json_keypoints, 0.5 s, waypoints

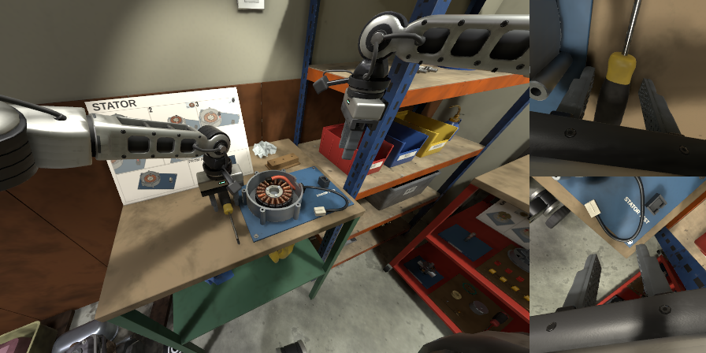R 427 -298 198, -1 -1 -100, 91 -41 0, 40. L 491 5 16, 0 0 -100, -14 99 0, 50. Base. Head -14 40. Camera 122 -21 419, 74 -19 -65, -25 -97 0
{"right": {"points": [428.2, -297.8, 318.4, 400.0, -286.1, 198.5, 454.9, -310.9, 198.3]}, "left": {"points": [490.1, 4.8, 136.2, 485.7, 39.5, 16.1, 495.4, -30.0, 16.2]}, "base": [0.0, 0.0, 0.000], "head": [-0.250, 0.701]}

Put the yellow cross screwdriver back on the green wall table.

{"right": {"points": [428.2, -298.1, 318.1, 399.9, -286.3, 198.3, 454.8, -311.2, 198.0]}, "left": {"points": [477.7, 3.1, 197.2, 474.1, 32.2, 77.2, 482.2, -26.3, 77.3]}, "base": [0.0, 0.0, -0.001]}
